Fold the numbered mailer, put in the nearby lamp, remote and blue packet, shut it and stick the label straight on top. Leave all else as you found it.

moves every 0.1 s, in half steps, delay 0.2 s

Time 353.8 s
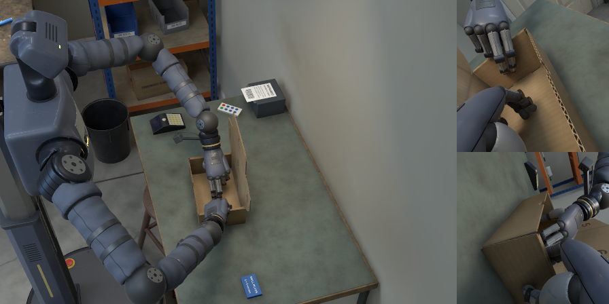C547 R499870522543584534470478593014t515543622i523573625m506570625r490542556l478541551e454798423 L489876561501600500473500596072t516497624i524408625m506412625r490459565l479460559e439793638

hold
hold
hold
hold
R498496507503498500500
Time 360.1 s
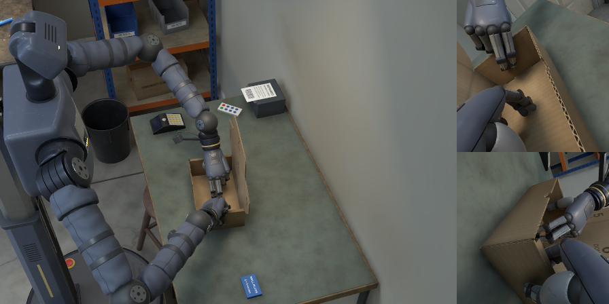C547 R498869520550586513482495598006t516546623i523568624m506567625r490541553l478542551e444811422 L489876561502600499473501596080t514502624i524407625m506406625r490459565l479460559e438793639

R498504507500498503500
R498502507504496504500t504530483i499494499m499486494
R498502507506494503500
R498502507508494503500
R498502507508496503500i500494498m500487494
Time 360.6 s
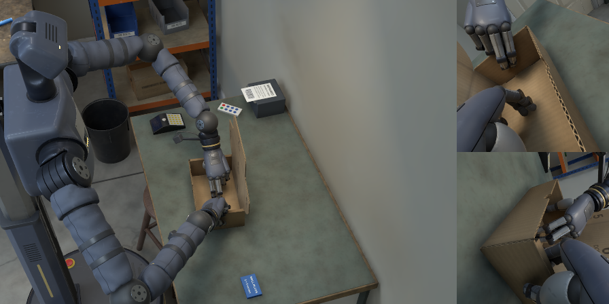C547 R498869520549586516480493598004t515546623i522565624m506564625r490543556l478542551e445810422 L489876561501600499473501596080t514502624i524406625m506406625r490459565l479460559e438793638

R498502507506496503500
hold
R498502507504498502500
hold
hold
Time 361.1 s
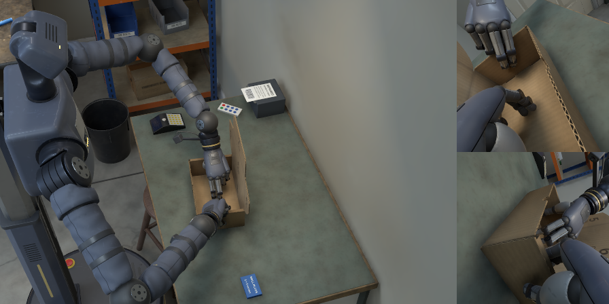C547 R498869520547586521477489597004t515546623i523565624m506564625r490543557l478542551e445809421 L489876561501600499473501596080t514502624i524406625m506406625r490459565l479460559e438793638

R497504508496502501500
R497506508490504501500
R497508508490506501500
R497512508490506501500
R498518507493504501500
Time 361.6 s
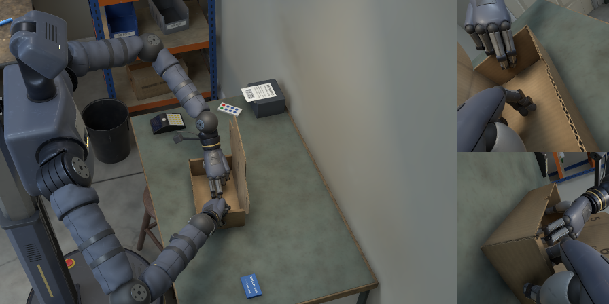C547 R498869520549586516479493598004t516546623i523565624m507565625r490543556l478542551e445810422 L489876561501600499473501596080t514502624i524406625m506406625r490459565l479460559e438793638

R500526506
R498534504500500503500
R500540503
R499548501
R499552501497498506500
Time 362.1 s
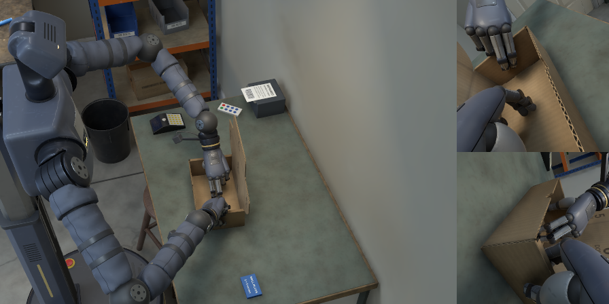C547 R498869520551585514482495598004t515546623i523565623m507565625r490543556l478542551e444811422 L489876561502600500473501596080t514501624i523406625m506406625r490459565l479460559e438793638

R499554501
hold
hold
R498536504t502515493i500497499m499493497
R498522507t501500500i500499500m500499500
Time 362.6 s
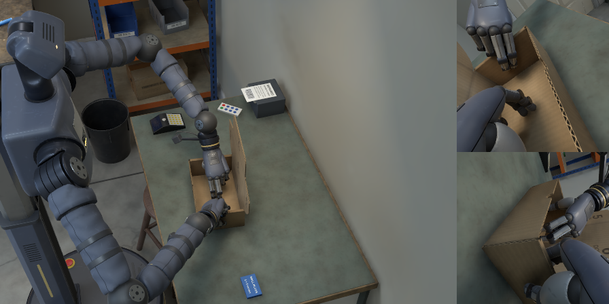C547 R498870520551584516481493598003t515546623i523565623m507565625r490543557l478542551e444811422 L489876561502600500473501596080t513501624i523406625m506405625r490459565l479460559e438793638

R498512510t500498500i500501500m500501500
R498502510496500504500t500498500i500503500m500503500r500500501
R500496508t501499499i500505500m500505500
R503490506497500506500t501489500i500509501m500508500r500500502l500499501
R504474504495500513500t501474500i500518502m500515501r500498503l501497503
